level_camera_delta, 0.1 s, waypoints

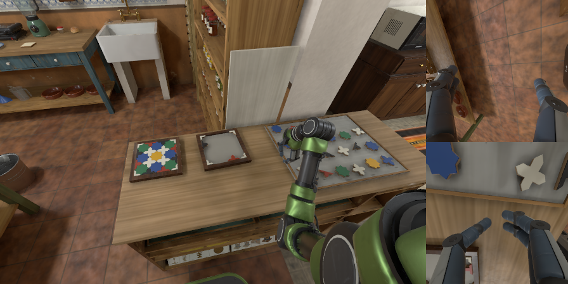R 321 634 498, 0 100 -1, 39 -1 -92, 18, tips 0 -18 145, 12 17 146, -12 17 146. L -509 849 -51, -44 90 4, 89 44 -9, 126, tips 0 75 145, 12 -74 147, -12 -74 146. Base. Head -12 47. Camera 1499, 0 73 68, 100 0 0

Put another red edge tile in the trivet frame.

R590500469499543499501t500500500i500500500m500499500 L499500500501500501499t500500500i500500499m500500500 B500500500 E501500
